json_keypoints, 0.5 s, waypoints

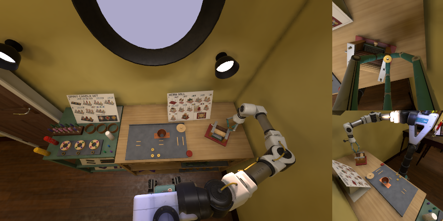R 499 -608 131, 0 0 -100, -76 -65 0, 20, tips 0 -17 198, 14 8 199, -14 9 199. Base. Camera 45 -20 1185, 54 -4 -84, -8 -100 -1
{"arm": {"points": [499.2, -608.0, 250.7, 514.6, -594.8, 130.8, 484.1, -621.1, 130.7], "thumb": [0.0, -16.5, 198.3], "index": [14.4, 8.0, 199.1], "middle": [-14.1, 8.8, 199.2]}, "base": [0.0, 0.0, 0.000]}

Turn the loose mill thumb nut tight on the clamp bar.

{"arm": {"points": [499.3, -608.1, 250.9, 509.3, -616.2, 130.9, 489.4, -599.6, 130.9], "thumb": [0.0, 3.5, 191.2], "index": [-12.6, -6.9, 187.1], "middle": [11.8, -8.2, 187.2]}}
